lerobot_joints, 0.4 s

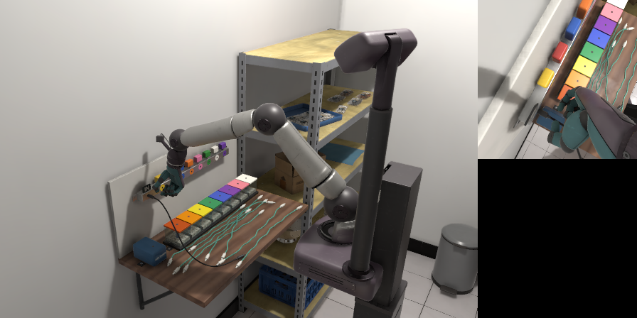R joints -16 44 -8 67 9 55 106, 694 171 1086, 28 66 -70, 3 -73 -68, 11, tips 18 29 106, 18 65 108, 6 44 74, -10 40 66, -21 39 60. Torso joints 760. Base. Camera -328 1153 1854, 51 -76 -41, -83 -56 0
{"j1.pos": -16.4, "j2.pos": 43.7, "j3.pos": -7.8, "j4.pos": 67.3, "j5.pos": 9.4, "j6.pos": 54.5, "j7.pos": 106.0, "grip.pos": 11, "thumb_x.pos": 17.7, "thumb_y.pos": 28.6, "thumb_z.pos": 106.4, "index_x.pos": 18.0, "index_y.pos": 65.1, "index_z.pos": 107.7, "middle_x.pos": 6.4, "middle_y.pos": 43.7, "middle_z.pos": 74.2, "ring_x.pos": -9.8, "ring_y.pos": 40.1, "ring_z.pos": 65.9, "little_x.pos": -21.0, "little_y.pos": 38.8, "little_z.pos": 59.9, "t1.pos": 759.9, "forward.pos": 0.0, "left.pos": 0.0, "turn_left.pos": 0.0}

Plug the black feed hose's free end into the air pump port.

{"j1.pos": -24.9, "j2.pos": 33.7, "j3.pos": -13.2, "j4.pos": 85.4, "j5.pos": -5.3, "j6.pos": 34.9, "j7.pos": 98.2, "grip.pos": 11, "thumb_x.pos": 17.7, "thumb_y.pos": 28.4, "thumb_z.pos": 106.4, "index_x.pos": 18.0, "index_y.pos": 65.2, "index_z.pos": 107.6, "middle_x.pos": 6.4, "middle_y.pos": 43.7, "middle_z.pos": 74.3, "ring_x.pos": -9.9, "ring_y.pos": 40.1, "ring_z.pos": 65.9, "little_x.pos": -21.1, "little_y.pos": 39.2, "little_z.pos": 59.6, "t1.pos": 759.9, "forward.pos": -0.1, "left.pos": 0.0, "turn_left.pos": 0.0}
